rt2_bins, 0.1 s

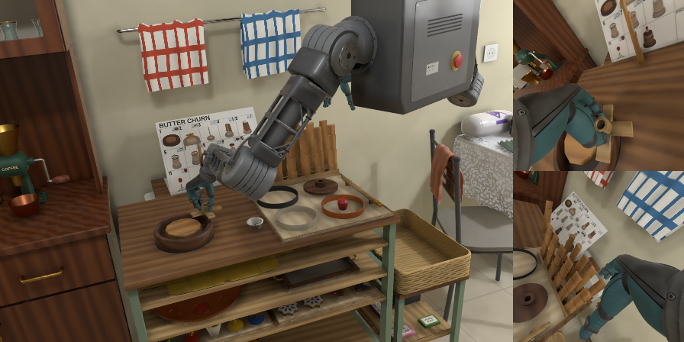R 460 -260 301, -1 0 -100, 99 17 -1, 96, tips 15 -12 123, 21 106 124, 4 106 125, -13 107 122. L 525 342 84, 0 -1 -100, -96 -29 1, 21, tips 15 -22 125, 24 -60 126, 6 -57 125, -10 -43 56. Base. Camera -652 1014 749, 73 -56 -38, -63 -77 -8

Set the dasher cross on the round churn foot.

0 128 128 128 128 128 128 0 128 128 128 128 128 128 128 128 128 128 128 128 130 145 129 128 128 131 240 127 127 127 128 129 127 128 128 128 128 128 128 128 128 128
